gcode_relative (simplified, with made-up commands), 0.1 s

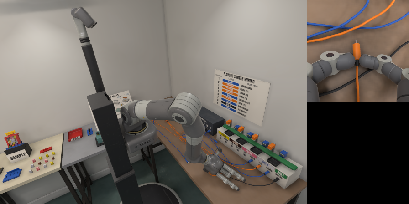R 464 -339 11, 68 -29 -67, -25 -95 17, 5, tips 0 -17 158, 30 105 172, 0 12 160, -30 112 166. Base. Camera -148 -779 882, 36 82 -45, 88 -46 -14

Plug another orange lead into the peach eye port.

G91 G1 X0.0 Y0.0 Z0.0 A0.0 B0.0 C0.0 S0.2
